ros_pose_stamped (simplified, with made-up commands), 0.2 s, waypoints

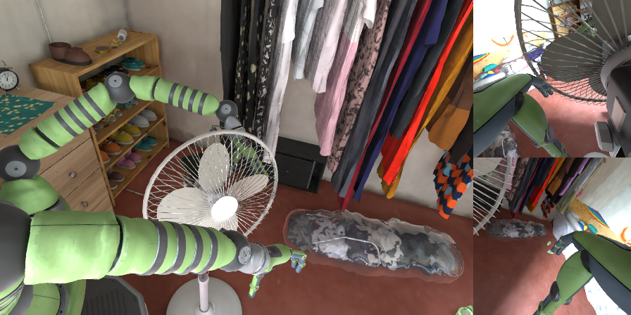R 642 -397 940, 13 -9 -99, 99 8 12, 118, tips 15 -28 141, 23 110 144, 7 111 144. L 725 -43 947, -16 -25 -96, -44 89 -15, 118, tips 15 28 141, 23 -110 144, 7 -111 144. Camera 349 -697 1648, 37 69 -62, 90 -43 5
right_pose: {position: {x: 0.6420, y: -0.3972, z: 0.9399}, orientation: {x: 0.680, y: 0.729, z: 0.012, w: 0.079}}
right_gripper: {position: 0.1181}
right_thumb: {thumb_x: 0.0151, thumb_y: -0.0277, thumb_z: 0.1408}
right_index: {index_x: 0.0231, index_y: 0.1102, index_z: 0.1438}
right_middle: {middle_x: 0.0066, middle_y: 0.1106, middle_z: 0.1440}
left_pose: {position: {x: 0.7250, y: -0.0434, z: 0.9471}, orientation: {x: 0.215, y: -0.965, z: 0.104, w: 0.107}}
left_gripper: {position: 0.1181}
left_thumb: {thumb_x: 0.0151, thumb_y: 0.0277, thumb_z: 0.1408}
left_index: {index_x: 0.0230, index_y: -0.1097, index_z: 0.1439}
left_middle: {middle_x: 0.0066, middle_y: -0.1109, middle_z: 0.1438}

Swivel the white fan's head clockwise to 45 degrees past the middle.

right_pose: {position: {x: 0.6431, y: -0.3965, z: 0.9399}, orientation: {x: 0.684, y: 0.725, z: 0.009, w: 0.079}}
right_middle: {middle_x: 0.0066, middle_y: 0.1105, middle_z: 0.1441}
left_pose: {position: {x: 0.7241, y: -0.0441, z: 0.9481}, orientation: {x: 0.219, y: -0.965, z: 0.100, w: 0.105}}
left_thumb: {thumb_x: 0.0151, thumb_y: 0.0275, thumb_z: 0.1409}
left_index: {index_x: 0.0244, index_y: -0.1144, index_z: 0.1426}
left_middle: {middle_x: 0.0069, middle_y: -0.1117, middle_z: 0.1429}
